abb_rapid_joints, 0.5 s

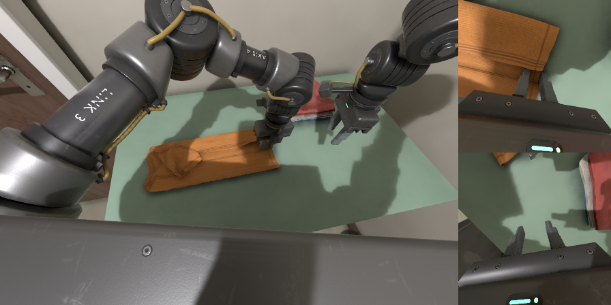R joints 123 40 -121 127 -69 15 -98, 434 -281 133, 0 0 -100, 100 0 0, 43. L joints 102 -22 -117 75 -64 19 23, 461 -110 14, -1 4 -100, 25 -97 -4, 22. Torso joints 629. Base. Camera 117 4 529, 51 3 -86, 5 -100 0
T_ROB_R: MoveAbsJ [123.4,40.4,-121.0,126.6,-68.7,15.2,-97.6], vmax, fine, tool0;
T_ROB_R: g_MoveTo 42.5;
T_ROB_L: MoveAbsJ [101.6,-21.5,-116.9,75.3,-64.3,18.8,22.7], vmax, fine, tool0;
T_ROB_L: g_MoveTo 21.8;
Set_torso [628.6];
Set_base [0.0,0.0,0.0];

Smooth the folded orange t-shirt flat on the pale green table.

T_ROB_R: MoveAbsJ [123.4,40.4,-121.0,126.6,-68.8,15.3,-97.7], vmax, fine, tool0;
T_ROB_L: MoveAbsJ [101.4,-20.5,-116.5,76.8,-63.8,17.7,23.1], vmax, fine, tool0;
T_ROB_L: g_MoveTo 13.2;
